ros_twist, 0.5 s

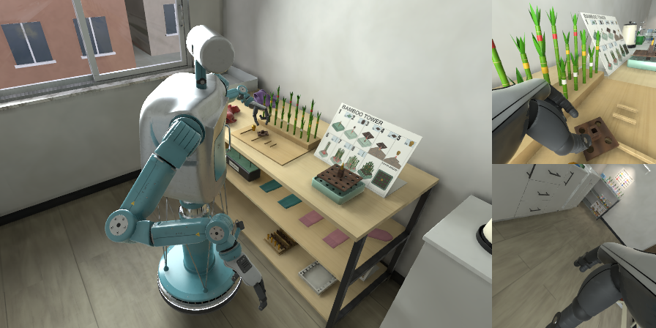R 324 -502 58, -1 -1 -100, 82 -58 0, 96, tips 15 -12 123, 21 106 124, 4 106 125. L 258 554 68, 21 -60 -77, -97 -21 -10, 20, tips 15 -22 124, 15 -71 125, 6 -43 74. Base. Camera 372 -1024 879, -10 81 -57, 99 14 2

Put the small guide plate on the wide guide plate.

right_twist: {linear: {x: 0.000, y: 0.000, z: 0.000}, angular: {x: 0.00, y: 0.00, z: 0.00}}
right_gripper: {position: 0.096}
right_thumb: {thumb_x: 0.000, thumb_y: 0.000, thumb_z: 0.000}
right_index: {index_x: 0.000, index_y: 0.000, index_z: 0.000}
right_middle: {middle_x: 0.000, middle_y: 0.000, middle_z: 0.000}
left_twist: {linear: {x: 0.016, y: -0.050, z: -0.059}, angular: {x: 0.00, y: 0.00, z: 0.00}}
left_gripper: {position: 0.020}
left_thumb: {thumb_x: 0.000, thumb_y: 0.000, thumb_z: 0.000}
left_index: {index_x: 0.000, index_y: 0.000, index_z: 0.000}
left_middle: {middle_x: 0.000, middle_y: 0.000, middle_z: 0.000}
cmd_vel: {linear: {x: 0.000, y: 0.000}, angular: {z: 0.000}}
